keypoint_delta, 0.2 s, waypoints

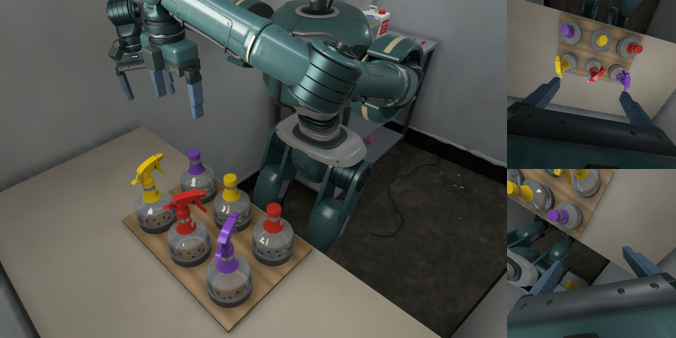R -291 453 855, 14 98 -12, -99 15 1, 110. L -151 331 591, 0 100 0, 71 0 -70, 110. Base. Camera 748, -1 65 76, 100 1 0

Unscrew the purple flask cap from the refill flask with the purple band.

R511498487493502479499502532 L500500500 B500500500
